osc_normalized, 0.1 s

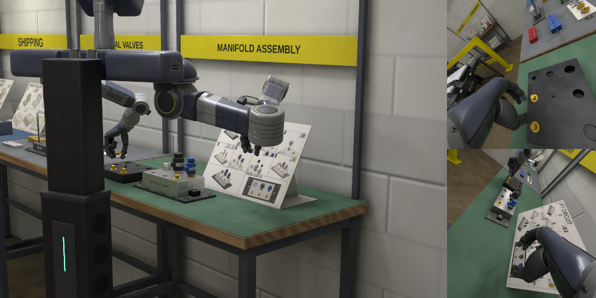R 374 -314 199, -1 0 -100, 59 81 0, 43, tips 15 18 124, 24 75 125, 6 76 125, -10 40 66, -22 39 59. L 520 328 99, 0 0 -100, 7 -100 0, 25, tips 15 -27 124, 24 -67 125, 6 -67 125, -10 -40 66, -22 -39 60. Base. Camera -1443 -1138 571, 88 45 -18, 45 -89 0

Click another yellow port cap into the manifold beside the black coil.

[0.000, 0.000, 0.000, 0.000, 0.000, 0.000, 0.12, 0.000, 0.000, 0.000, 0.000, 0.000, 0.000, 0.000, 0.000, 0.000, 0.000, 0.000, 0.000, 0.000, 0.000, 0.000, 0.018, 0.054, -0.037, -0.005, 0.002, 0.038, 0.46, 0.000, 0.000, 0.000, 0.000, 0.000, 0.000, 0.000, 0.000, 0.000, 0.000, 0.000, 0.000, 0.000, 0.000, 0.000, 0.000, 0.000, 0.000]
